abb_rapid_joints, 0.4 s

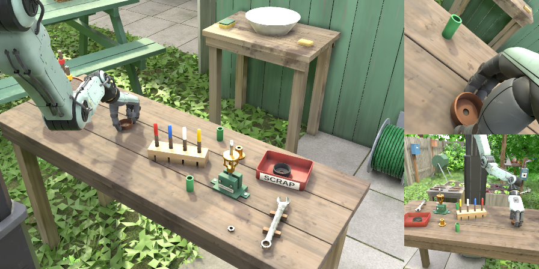R joints -28 25 56 -25 -52 44, 676 266 20, 0 0 -100, 100 -9 0, 49, tips 20 21 148, 31 89 150, 8 90 149, -13 48 73. Torso joints 736. Camera -403 -672 911, 72 40 -56, 48 -88 -1
MoveAbsJ [-28.5,24.9,56.3,-24.9,-51.7,43.9], vmax, fine, tool0;
g_MoveTo 49.1;
Set_thumb [19.6,21.2,148.4];
Set_index [30.8,89.1,149.8];
Set_middle [8.1,89.6,149.3];
Set_ring [-13.5,48.5,72.9];
Set_torso [736.1];

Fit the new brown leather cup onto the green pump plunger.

MoveAbsJ [-27.6,22.9,64.6,-22.6,-57.0,39.8], vmax, fine, tool0;
g_MoveTo 33.9;
Set_thumb [20.4,27.7,147.7];
Set_index [30.5,84.6,149.6];
Set_middle [8.0,87.3,148.8];
Set_ring [-13.5,50.1,68.6];
